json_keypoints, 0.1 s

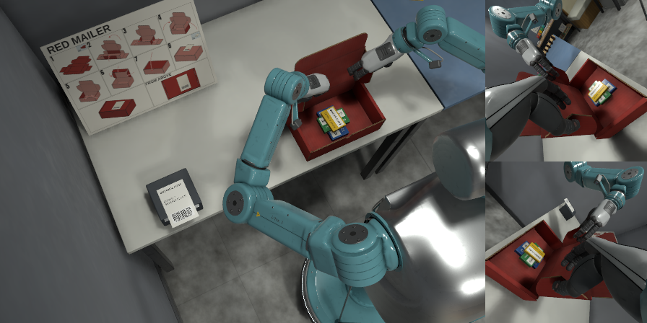R 497 -83 970, 23 0 -97, 5 100 1, 35, tips 15 21 124, 21 72 125, 4 72 126. L 497 91 970, 23 0 -97, -5 100 -1, 35, tips 15 -21 124, 21 -71 125, 4 -72 126. Base. Camera 22 500 2122, 31 -14 -94, -42 -91 0
{"right": {"points": [469.8, -82.6, 1087.2, 495.5, -110.6, 970.1, 498.3, -55.4, 970.5], "thumb": [15.3, 21.5, 124.3], "index": [20.9, 71.6, 125.5], "middle": [4.3, 71.8, 125.7]}, "left": {"points": [469.3, 91.3, 1087.2, 495.7, 118.8, 970.1, 498.3, 63.7, 970.7], "thumb": [15.3, -21.4, 124.2], "index": [20.7, -71.3, 125.4], "middle": [3.8, -71.8, 125.8]}, "base": [0.0, 0.0, 0.000]}

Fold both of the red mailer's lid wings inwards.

{"right": {"points": [469.8, -84.9, 1087.2, 495.7, -109.7, 970.1, 498.2, -60.8, 970.5], "thumb": [14.6, 22.4, 124.5], "index": [20.9, 67.0, 125.5], "middle": [4.3, 66.5, 125.7]}, "left": {"points": [469.6, 92.2, 1087.2, 496.1, 117.4, 970.1, 498.5, 66.8, 970.8], "thumb": [15.3, -20.4, 124.2], "index": [20.7, -66.7, 125.4], "middle": [3.8, -66.5, 124.8]}, "base": [0.1, 0.1, 0.000]}
